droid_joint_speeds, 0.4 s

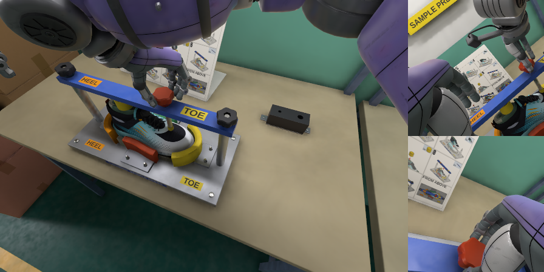R joints 131 -4 -97 92 79 -109 136, 458 86 225, 0 0 -100, 71 -70 0, 37, tips 13 21 124, 22 73 125, 4 72 125, -13 68 122. L joints 139 111 -88 132 112 -57 -13, 369 311 317, 28 -19 -94, -77 54 -34, 55, tips 15 -12 125, 21 -82 126, 4 -82 125, -13 -82 122. Torso joints 420. Base. Head 0 54. Camera 162 1 491, 58 0 -81, 0 -100 0

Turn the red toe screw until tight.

[0.03, -0.21, -0.09, -0.47, 0.40, -0.18, 0.57, 0.77, 0.003, 0.003, 0.000, 0.001, 0.000, 0.002, -0.001, 0.001, 0.002, 0.000, 0.000, 0.000, 0.09, 0.00, -0.06, 0.00, -0.02, -0.03, 0.02, 0.43, 0.000, 0.000, 0.000, 0.000, 0.000, 0.000, 0.000, 0.000, 0.000, 0.000, 0.000, 0.000, 0.000, 0.000, 0.000, 0.000, 0.00, 0.00]
